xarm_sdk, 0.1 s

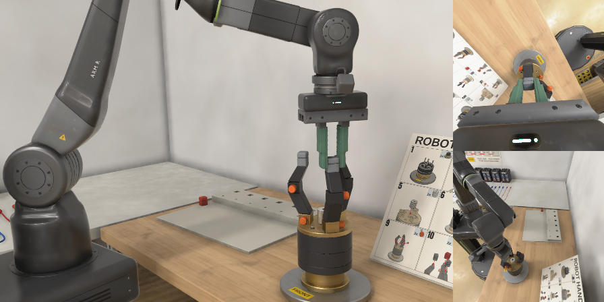R 378 -436 267, 2 2 -100, -76 65 0, 21. Base. Camera -393 -896 466, 72 67 -19, 67 -74 -4
arm.set_servo_cartesian([378.0, -435.7, 267.3, -179.8, 1.4, -130.9])
arm.set_gripper_position(164)
base.move(0.0, 0.0, 0.0)

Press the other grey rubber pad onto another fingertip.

arm.set_servo_cartesian([378.4, -435.2, 273.2, -179.9, 1.4, -130.9])
arm.set_gripper_position(2)
base.move(0.0, -0.1, 0.0)
